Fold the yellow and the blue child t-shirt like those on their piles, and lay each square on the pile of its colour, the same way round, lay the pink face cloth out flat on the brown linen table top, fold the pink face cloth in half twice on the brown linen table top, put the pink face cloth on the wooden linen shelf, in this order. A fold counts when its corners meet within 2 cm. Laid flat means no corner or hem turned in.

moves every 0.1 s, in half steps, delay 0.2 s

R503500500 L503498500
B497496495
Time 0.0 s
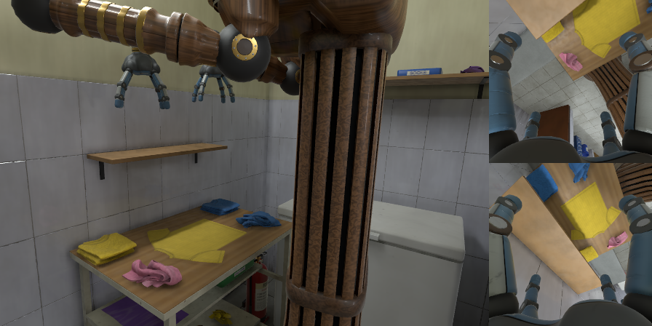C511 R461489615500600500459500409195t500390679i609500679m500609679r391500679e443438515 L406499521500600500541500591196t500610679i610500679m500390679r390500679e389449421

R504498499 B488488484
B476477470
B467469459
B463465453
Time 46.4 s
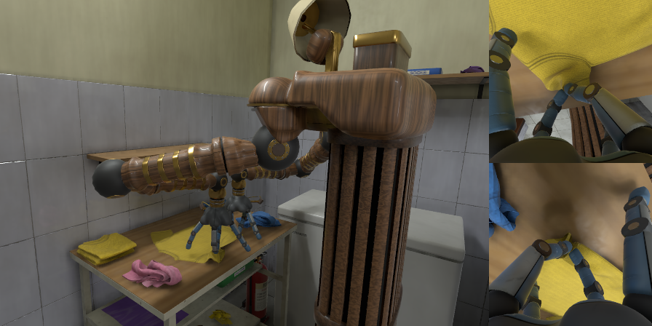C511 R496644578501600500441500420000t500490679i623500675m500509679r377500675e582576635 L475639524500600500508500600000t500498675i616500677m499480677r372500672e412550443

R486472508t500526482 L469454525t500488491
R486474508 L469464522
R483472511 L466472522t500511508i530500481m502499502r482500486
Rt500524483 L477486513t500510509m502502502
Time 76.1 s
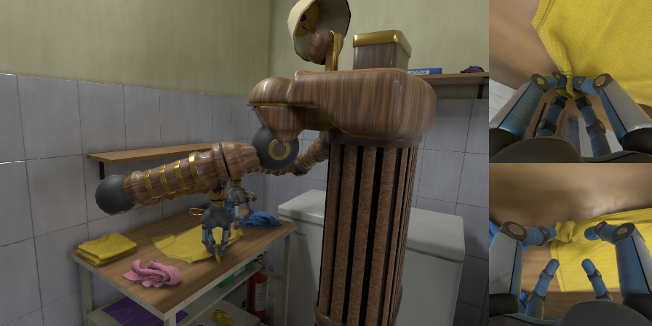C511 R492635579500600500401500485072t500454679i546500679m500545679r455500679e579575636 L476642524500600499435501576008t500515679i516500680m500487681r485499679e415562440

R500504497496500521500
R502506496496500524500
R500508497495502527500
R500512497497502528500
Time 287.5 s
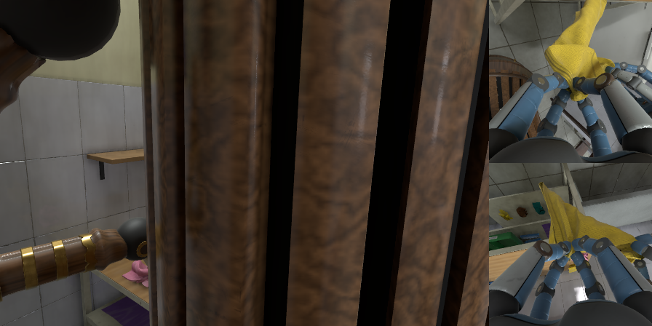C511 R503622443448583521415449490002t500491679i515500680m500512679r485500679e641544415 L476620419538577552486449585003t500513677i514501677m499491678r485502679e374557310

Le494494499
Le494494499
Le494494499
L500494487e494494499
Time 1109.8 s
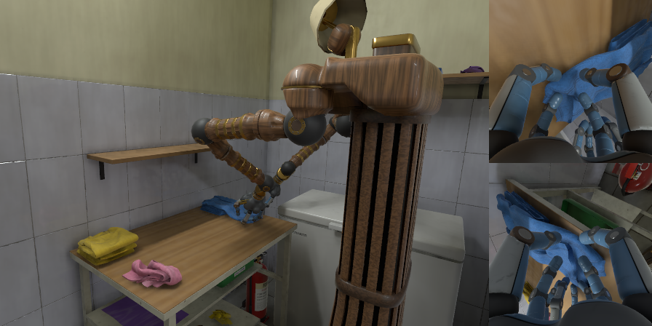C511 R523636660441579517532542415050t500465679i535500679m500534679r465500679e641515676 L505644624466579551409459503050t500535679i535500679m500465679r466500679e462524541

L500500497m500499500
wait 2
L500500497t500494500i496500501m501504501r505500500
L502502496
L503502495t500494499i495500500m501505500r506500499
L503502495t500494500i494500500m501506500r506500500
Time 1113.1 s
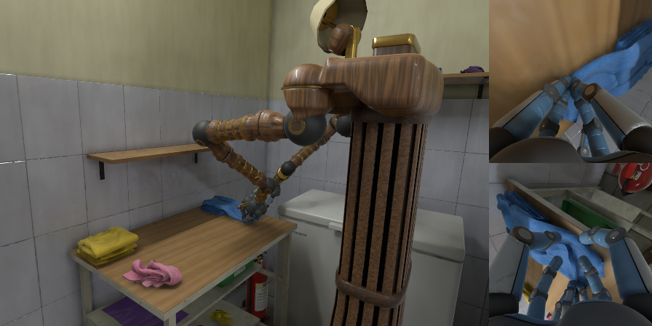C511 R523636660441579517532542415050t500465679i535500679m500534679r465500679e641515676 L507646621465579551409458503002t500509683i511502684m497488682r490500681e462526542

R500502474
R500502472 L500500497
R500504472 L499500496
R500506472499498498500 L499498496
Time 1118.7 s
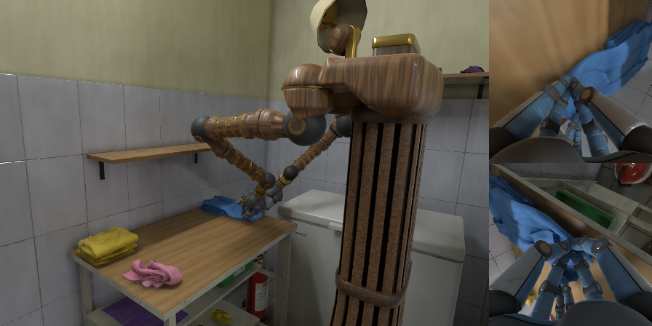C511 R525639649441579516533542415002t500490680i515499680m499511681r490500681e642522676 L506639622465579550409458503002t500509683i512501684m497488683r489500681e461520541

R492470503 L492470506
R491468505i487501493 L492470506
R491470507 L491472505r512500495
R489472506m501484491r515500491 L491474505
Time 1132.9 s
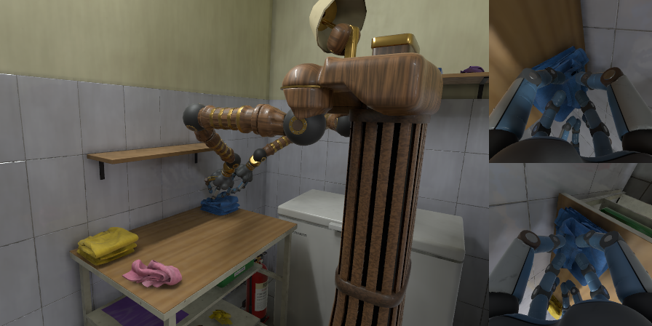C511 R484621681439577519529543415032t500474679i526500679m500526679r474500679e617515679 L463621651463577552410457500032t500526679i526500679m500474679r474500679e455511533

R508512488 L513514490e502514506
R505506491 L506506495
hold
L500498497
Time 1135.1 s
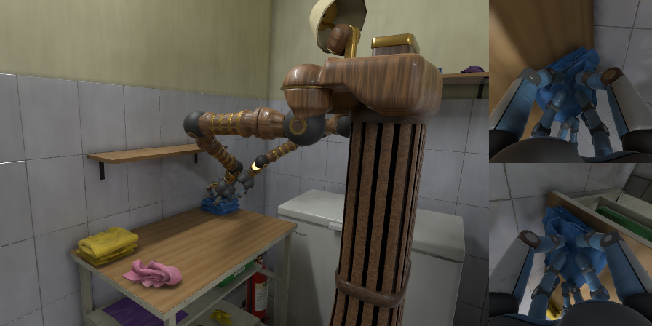C511 R484629679438576519528544415032t500474679i526500679m500526679r474500679e619525678 L464629651462576553410456499032t500526679i526500679m500474679r474500679e456517534

R485506510 L486508508
R483502511 L483504508
R483500511 L482500509
R482498509 L482496512e507504509
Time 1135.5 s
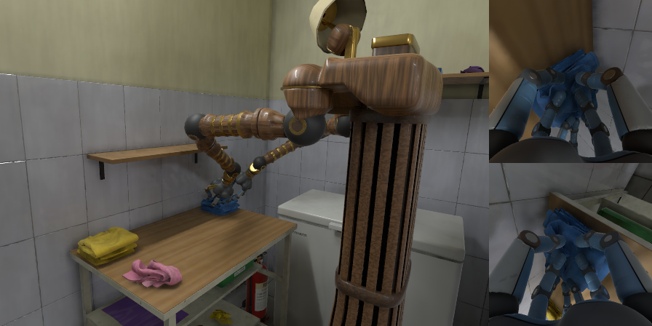C511 R481631682438576519528544415032t500474679i526500679m500526679r474500679e615526678 L460631654462576553410456499032t500526679i526500679m500474679r474500679e456519535

R480496511 L482496512e509500511
R482496512 L480496511e507502509
R482498512 L480498511e507506509
R480498513 L479498512e509508511
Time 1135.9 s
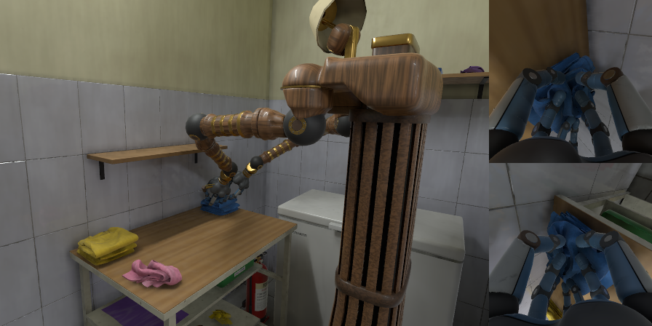C511 R477631685438576519528544415032t500474679i526500679m500526679r474500679e610524678 L456631657462576553410456499032t500526679i526500679m500474679r474500679e457519536

R480496513 L480496513e509510511
R480496511 L482496512e509510511
R482496512501500502500 L480496511503500500500m499500500e507508509
R482494509 L480496511
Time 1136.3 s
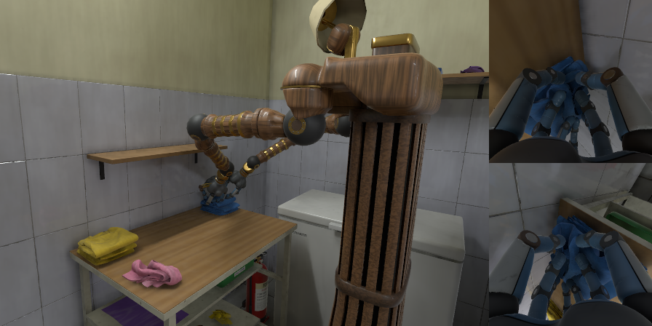C511 R472631688438576519528544415032t500474679i526500679m500526679r474500679e605523678 L452631660462576553410456499032t500526679i526500679m500474679r474500679e458520537

R483494511 L480494511501498502500
R483494511501502502500 L483494511501498502500
R483496511 L483494511
R483496508 L485496510501500502500
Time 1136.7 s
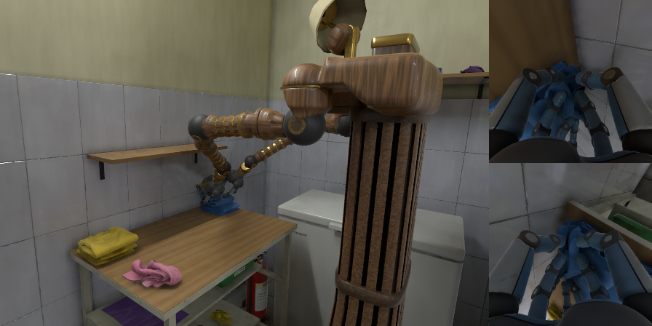C511 R468630692437575520527545415032t500474679i526500679m500526679r474500679e601522678 L447630663462575553410456498032t500526679i526500679m499474679r474500679e459520539

R482494509501500502500 L483496508m501501499
R485496510 L484496505504500502500
R488496507501500504500 L484496505
R489496509 L485496504502498503500
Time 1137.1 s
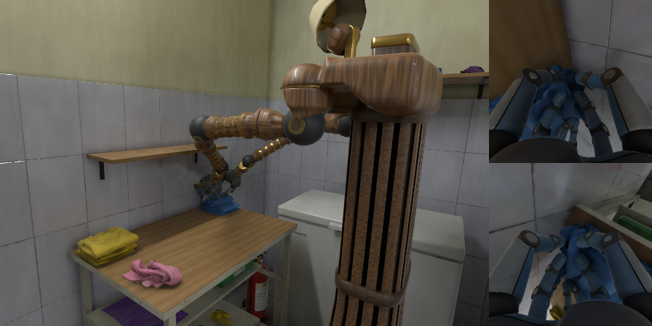C511 R464630694437575520526545415032t500474679i526500679m500526679r474500679e598521677 L443630666461574554411455497031t500526679i526500679m500475678r474500679e460521539

R492496509502502503500 L488496504m500499500
R491496507 L490498503503500500500m500499501
R492498506 L490498503503500500500
R492496503501500502500 L493496501
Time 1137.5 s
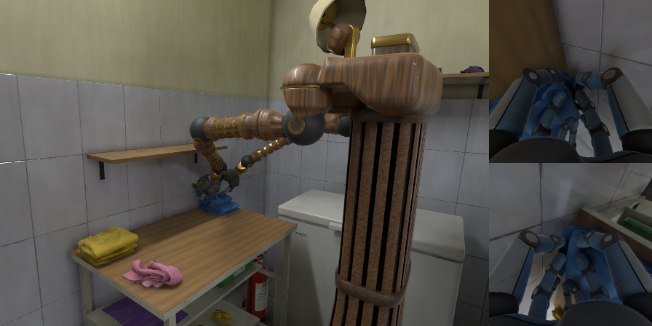C511 R461630697435573521525546415032t500474679i526500679m500526679r474500679e597523677 L440630667460573555411454496032t500526679i526500679m500474678r474500679e460522540

L496496498
Rm500499499
R503498498
Lm500501500
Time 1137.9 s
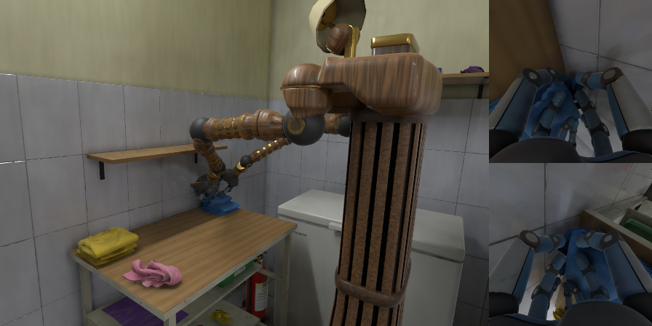C511 R460629698434573521524547415032t500474679i526500679m500526679r474500679e596523677 L439630668459573555411454496033t500526679i526500679m500474679r474500679e460523540

hold
Rt500497500i503500500m500504501r497500500 Lt500503500i503500500m500498500r497500500
Rt500494500i506500500m500507501r494500500 Lt500506500i506500500m500494499r494500500
R502496499499500498500 L502496496m500493499
Rm500504500 L501494494498500501500
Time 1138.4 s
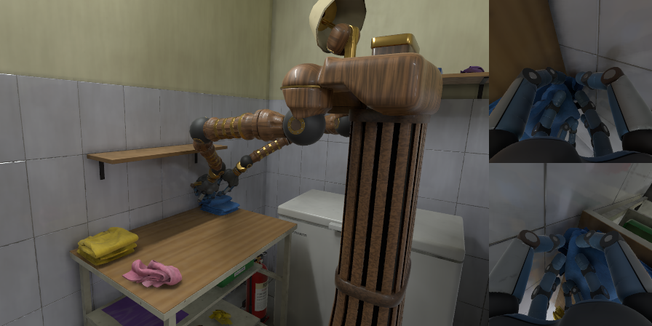C511 R461629698434572521524547415037t500472679i528500678m500528679r472500678e596523677 L439630668459573555411454496037t500528679i528500679m500472679r472500679e460523540

R502494499500498497500 L499494496497502500500m500498501
R502496499
R502496499500500497500 L499498496499500498500
R503498498499500496500 L502498496497500500500
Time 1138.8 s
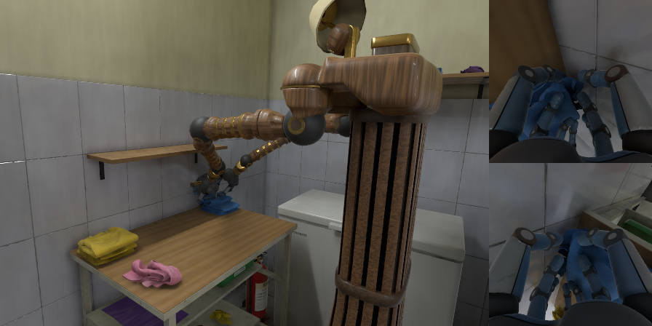C511 R461629698435574520526546415043t500468679i531500679m500531679r469500679e595520676 L439629668460574555411454497044t500532679i532500679m500468679r468500679e460522540

R502498499 L502498496499500498500
R503500498499500498500 L503502495
R505504496497500500500 L503504495499498498500
R505506496497502500500 L503504495500498497500e509506511
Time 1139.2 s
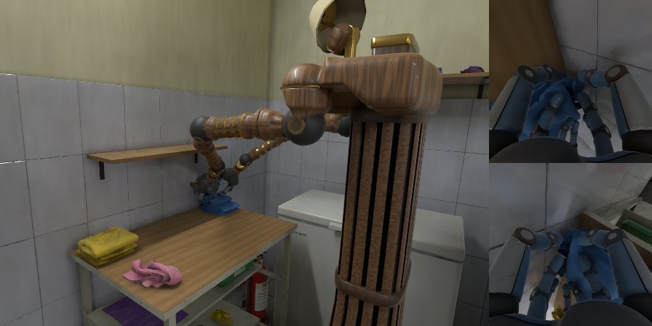C511 R461629699437575520527545415044t500468679i532500679m500531679r469500679e593518676 L439629667461575554411455497044t500532679i532500679m500468679r468500679e460522540

R505508496 L503506495500498497500
R505506493499502498500 L505506496
R503504495 L505506496499500498500
R502502496
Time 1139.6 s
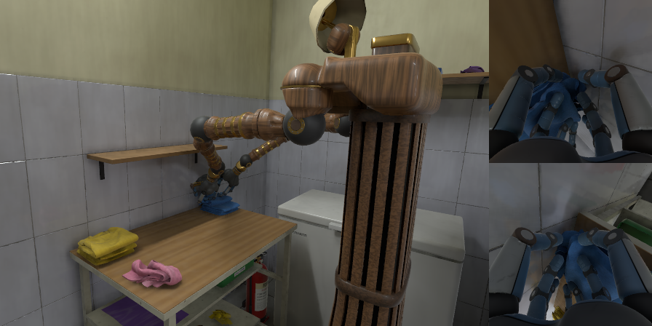C511 R462631699438576519526543414044t500468679i532500679m500531679r469500679e592518676 L439631667461575553410456496044t500532679i532500679m500469679r468500679e461522541

Lm500499500
hold
hold
R502500493t500503500i498500500m501498500r502500500 L502500496t500498500i498500500m500502500r502500500
Rt500505500i496500500m500496500r504500500 L503500495t500495500i495500500m500504500r505500500
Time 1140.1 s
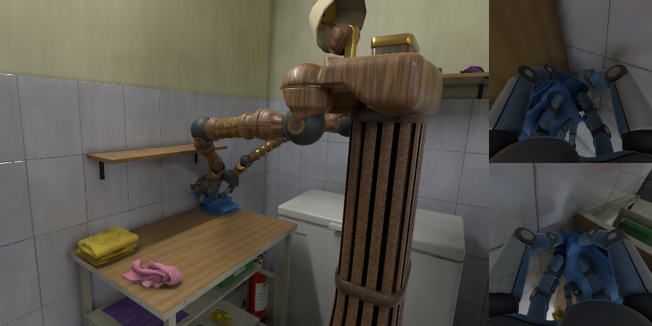C511 R462632698438576519526543413043t500468679i532500679m500531679r469500679e592518676 L440632667462576553410457497043t500532679i532500679m500469679r468500679e461522541

R503500495t500505500i496500500m500496500r504500500 L503500495t500495500
R506500495t500505500i495500500m500496500r505500500 L503500495t500495500i495500500m501504501r505500500
R505502493t500505500i495500500m501495500r505500500 L503502495t500495500i495500500m501504500r505500500
R503502495t500505500i495500500r505500500 L503502495t500495500i495500500m501505500r505500500
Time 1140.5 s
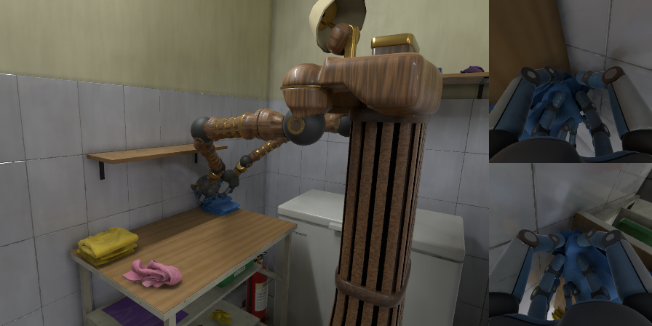C511 R463632698438576519526543413034t500474679i528500679m499527679r472500679e593519676 L440632667462576553410457497034t500526679i527500679m499473679r473500679e461522541

R503502495500500500500t500505500i495500500m501495500r505500500 L503502495t500495500i494500500m501505500r506500500
R503500495t500505500i495500500m501495500r505500500 L503500495t500495500i494500500m501505500r506500500
R503500495t500506500i495500500m501495500r505500500 L503500495t500495500i494500500m501505500r506500500
R503502495t500506500i495500500m501495500r506500500 L503500495t500495500i494500500m501505500r506500500
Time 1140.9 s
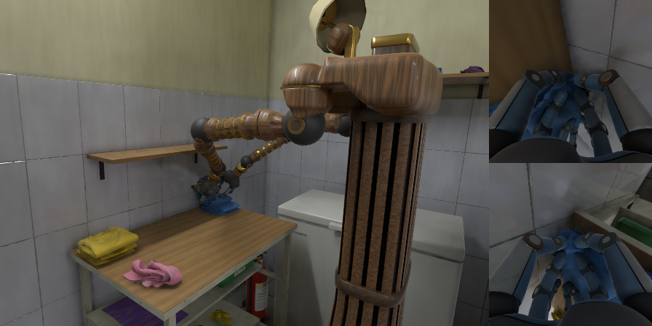C511 R463633697438576519526543413023t500480679i522500679m499522679r478500679e594520676 L441633666462576553410457496022t500520679i521500679m499479679r479500679e461523541

R503502495t500506500i494500500m501495500r506500500 L503502495t500495500i494500500m501505500r506500500
R503500495t500506500i494500500m500494500r506501500 L503502495t500495500i494500500m501506500r506500500
R505500493t500506499i494500499m500494499r507501499 Lt500494499i493500499m501506499r507500499
R503502495t500507499i493500499m500493499r507501499 L503500495t500494499i493500499m501506499r507500499
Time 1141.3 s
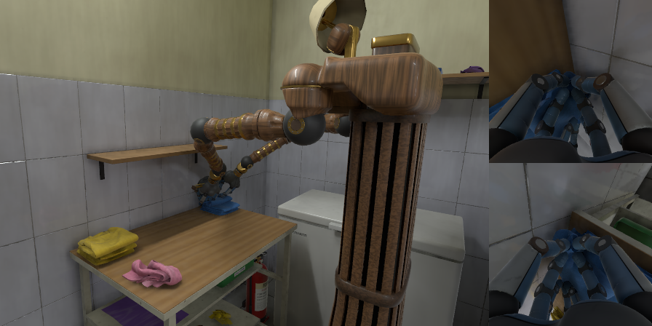C511 R464633697438576519526543413012t500487680i517500680m500518680r483499680e594521676 L442633666462576553410457497011t500514679i515500680m499484679r485500680e461523540

R502500496t500507499i493500499m501493499r507500499 Lt500494500i493500499m501506499r507500499
R502498496t500504499i492500499m501493499r507500499 L501496494i492500500m501506499r508500500
R502496496t500502498i497499498r509500499 Lt500493499i490500500m501507499r509501500
Rm501496498r510500500 L500496497t500491499i489500498m501509500r510501498
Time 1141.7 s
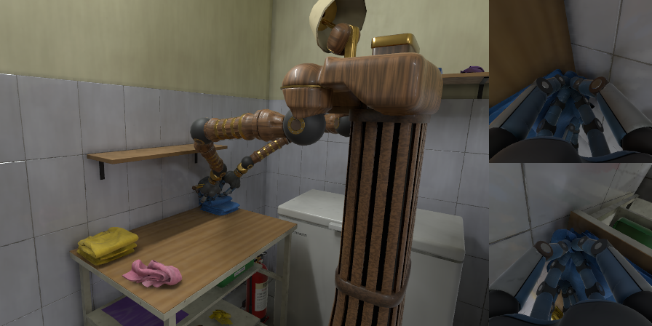C511 R464633697438576519526543413006t500489681i515501682m499515681r487500681e595521676 L442633665462576553410457497005t500511681i512500682m499486681r488499682e461523540

R500496497r511500498 L502496499m501510500
R500496497t500507497i490500496m501491496r509501494 L500494497t500490497i491501496m501512498r509500496
R502496496t500511495i485500493m501487493r513500489 Lt500489494i487501494m500512492r514501494
Rt500513494i481500491m501483491r516499488 Lt500485493i481501491m500518489r519501491
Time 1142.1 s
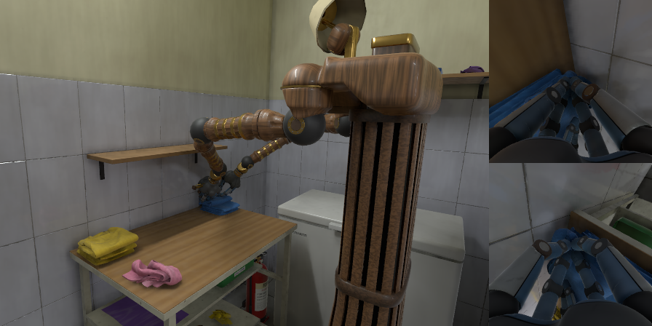C511 R464633697438576519526543413005t500488680i515500681m499513681r491501683e595521677 L442633665461576553410457496003t500510684i511499684m500488685r489499684e461523540

Rr515499489 Lt500483491i478501489m500520487r522501489
Lr522501489
Rt500512493 Lm500520489
hold
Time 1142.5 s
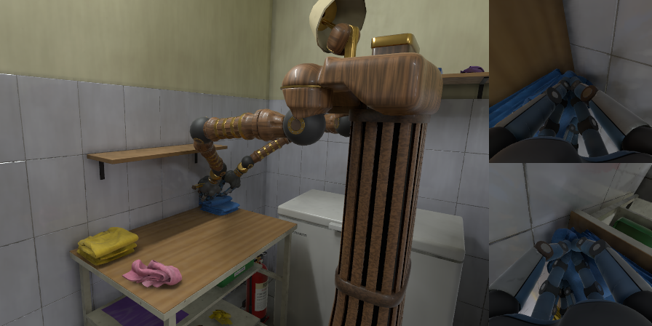C511 R464633697438576519526543413004t500490680i513500681m498513681r491501681e595521677 L442633665462576553410457497001t500509683i509499683m500488683r490499684e461523540

hold
R501494494 L503494498
R502488493502498499500 L505488496t500484492
R505484493 L506484495500502500500
R505480493502496499500 L508482494498504501500
R507480492503496500500 L508480494
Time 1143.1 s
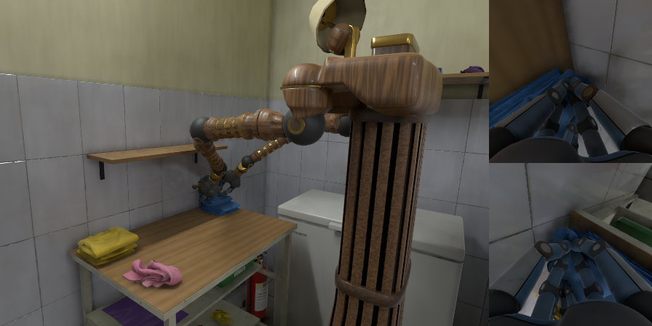C511 R465631696438576519527543414004t500490680i513500681m498513681r491501680e596519677 L442631665462576553410457497002t500509683i509499683m500488683r490499684e460521540

R508480491 L508480494500502503500
R508482491502498499500 L509480493
R507480492 L508480491500502500500
R507480489 L507482489
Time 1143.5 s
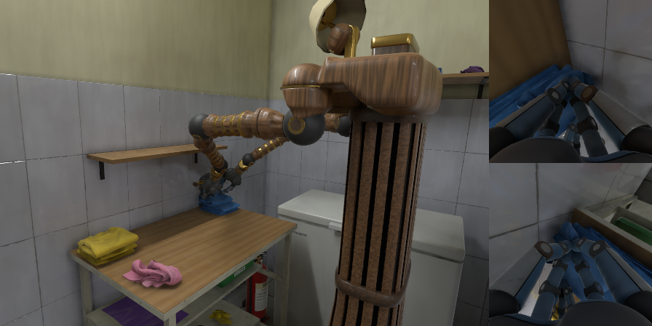C511 R466628695438576519528544415004t500490680i513501681m498513681r491501680e598515677 L444628665462576553411455499002t500509683i509499683m500488683r490499684e459518539

R510482490 L507484492e502488503
R508486491 L509486493
R508488494 L508488494
L503492495t500497496i496501496m500506496r504501496
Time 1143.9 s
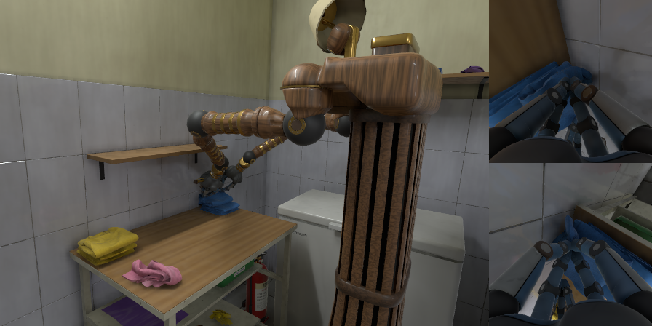C511 R468624694438576519529545415004t500490680i513501681m498513681r491501680e600512678 L446624663462576553410455500002t500509683i509499683m500488683r490499684e458514538

Li497501496m499506496r503501496
Lt500497496i497500495m499505496r503500495
hold
Lt500495497i494500496m500507496r507500496
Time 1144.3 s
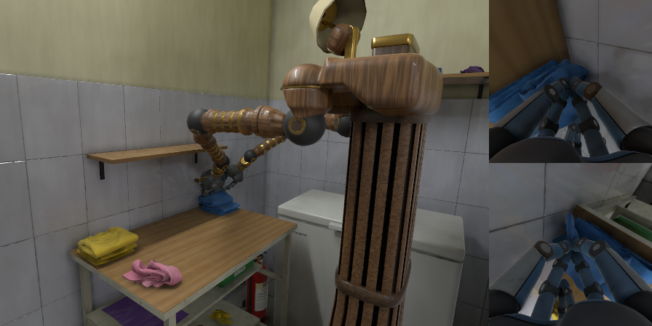C511 R468623694438576519529544415004t500490680i513501681m498513681r491501680e600512678 L446623663462576553410456500003t500511682i511499683m500488682r489499683e458514538

Lt500495497i492500496m500508496r508500496
Li491500495m500509495r509500495
Lt500495497
Lm500509495
Lt500494497m500509495r509501495
R503496495 L502496496i491501495
R507494492 L505494493
R510492490 L510492490
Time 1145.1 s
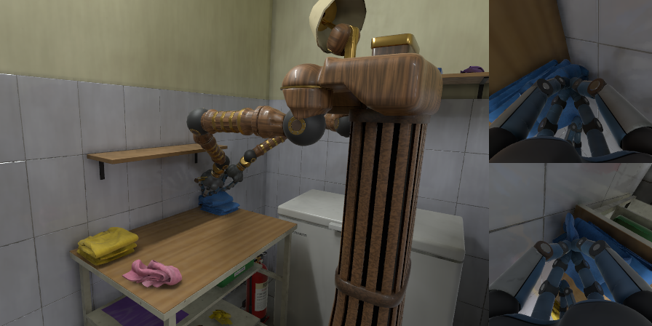C511 R468623694438576519529544415004t500490680i513501681m498513681r491501680e600512678 L446623663462576553410456500002t500510680i511499681m500488681r489499681e458514538

R510490487 L511490489499500498500i492501495
R512488486499500498500 L511488489t500495496
R514488489 L513488487m501508495r508501495
R516490488 L513490487
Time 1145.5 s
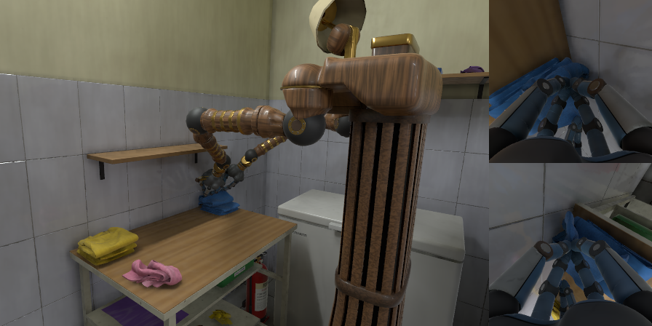C511 R470621692438576519529544415004t500490680i513501681m498513681r491501680e602510678 L448622662463576553410456500002t500510680i511499681m500489681r489499681e457512537

R513490487 L514490489499500498500t500495497
R511488489 L514490489i492501496
R511490489 L510490490
R508492491499500498500 L507492492i493501496m500507496
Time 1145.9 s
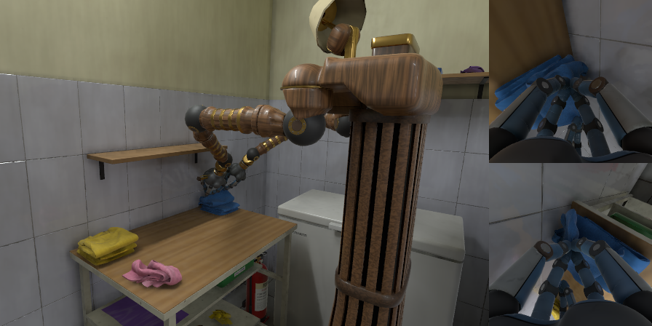C511 R473620690438577518529544415004t500490680i513501681m498513681r491501680e606509678 L451620660463577552410457500002t500510679i511499680m500489680r489500680e456510535

Lr507501496
hold
Li493502496r507500496
hold
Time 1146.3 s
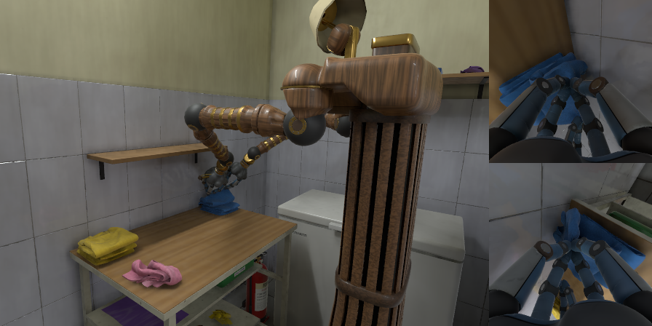C511 R474618689439577518529543415004t500490680i513501681m498513681r491501680e606508678 L452619659463577552410457500002t500510679i511499680m500489680r488500680e456509535

Li493501496
L502498496t500496497
hold
Lm501506496
L499498498t500502499i500501498m501500498r500501498
L494500499t500516501i515501500m501485500r485501500
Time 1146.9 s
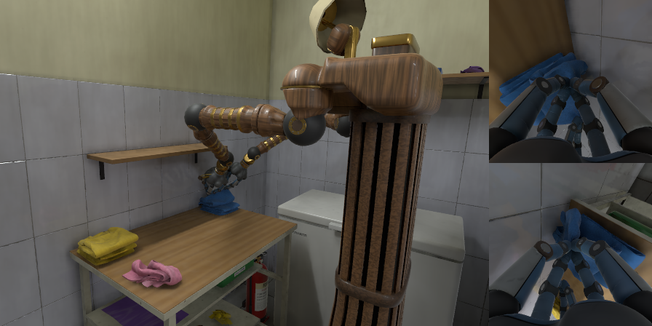C511 R474619689439577518529543415004t500490680i513501681m498513681r491501680e606508678 L452619659463577552410457500003t500511679i511500680m500489680r489500680e456509535

L492502499t500525501i527501502m501473500r475501500
L489502499t500523500i527500500m500473500r473500500
L488502502t500515499i518500500m500482500r482500500
L488502502i507500499
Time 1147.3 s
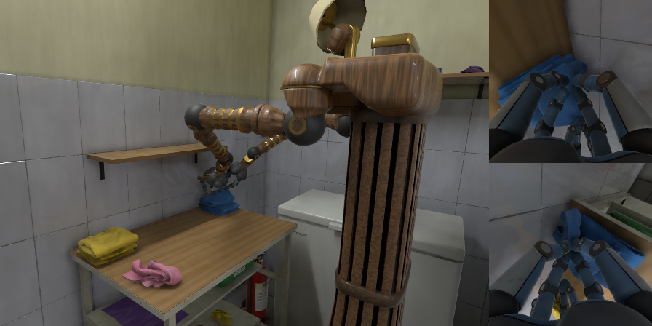C511 R474619689439577518529543415004t500490680i513501681m498513681r491501680e606508678 L451619659463577552410457500037t500529680i528500680m501473679r473501679e456510535

L490504503t500502500m500498500r498500500e509504511
L490504503e509504511
L489504506i499500500m500501500e507516512
L488506507t500499500e509516511
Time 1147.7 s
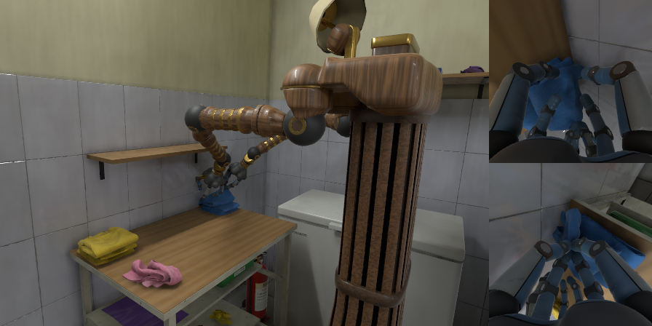C511 R474619689439577518529543415004t500490680i513501681m498513681r491501680e606508678 L448620660463577552410457500059t500539679i539500679m501461679r461501679e457510536

L490506510500498500500r501500500e512518516
L489504511501498502500m499501500
L493506513t500499500i499500499m499501500r502499499
L493506513503498500500
